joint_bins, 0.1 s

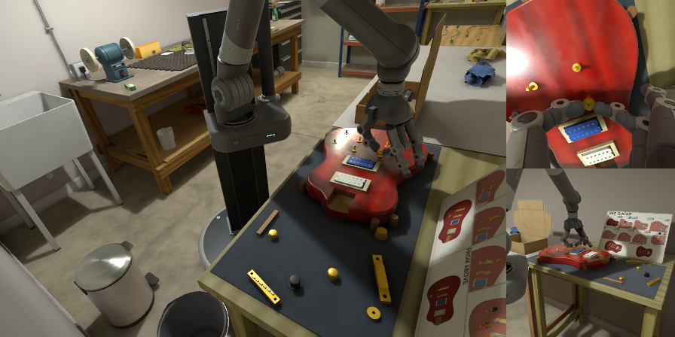R joints -30 18 17 111 -24 59 19, 417 345 926, 3 1 -100, 96 29 3, 14, tips 0 -22 158, 30 95 176, 0 15 160, -30 101 174. Torso joints 674. Base. Camera 995 -121 1386, -81 13 -58, 24 96 -11

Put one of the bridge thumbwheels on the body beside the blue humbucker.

128 129 128 128 128 127 129 0 128 128 128 128 128 128 128 128 128 128 128 128 128 128 128 128
